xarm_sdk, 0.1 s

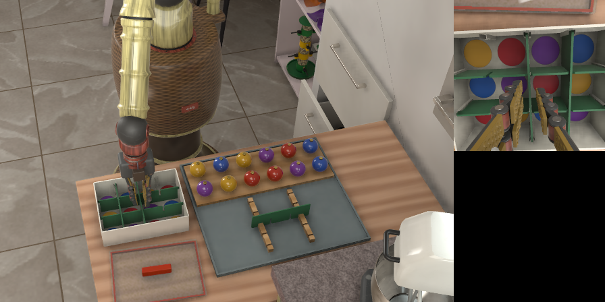R 545 -304 72, 0 1 -100, -20 -98 0, 20. Base. Camera 1717 -641 1557, -61 32 -73, 43 90 3
arm.set_servo_cartesian([545.0, -304.1, 71.7, -179.7, 0.2, -11.4])
arm.set_gripper_position(129)
base.move(0.0, 0.0, 0.0)

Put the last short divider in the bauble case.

arm.set_servo_cartesian([553.1, -289.7, 108.1, -179.8, 0.0, -14.8])
arm.set_gripper_position(148)
base.move(0.1, 0.1, 0.0)
